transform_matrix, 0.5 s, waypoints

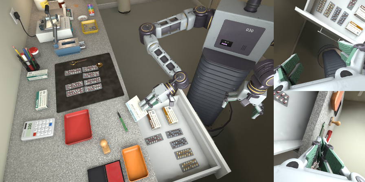R 721 -314 208, 72 -54 -43, 35 -24 90, 0. L 578 93 282, 0 0 -100, 0 -100 0, 112. Camera 1157 -110 940, -54 -30 -78, -47 88 -1
right matrix: 0.595 0.352 0.723 0.721 0.803 -0.242 -0.544 -0.314 -0.017 0.904 -0.426 0.208; gripper: 0.000
left matrix: 1.000 0.001 -0.003 0.578 0.001 -1.000 0.002 0.093 -0.003 -0.002 -1.000 0.282; gripper: 0.112

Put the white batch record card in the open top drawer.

right matrix: 0.253 0.606 0.754 0.803 0.967 -0.138 -0.213 -0.144 -0.025 0.783 -0.621 0.202
left matrix: 1.000 0.001 -0.002 0.578 0.001 -1.000 0.001 0.094 -0.002 -0.001 -1.000 0.282
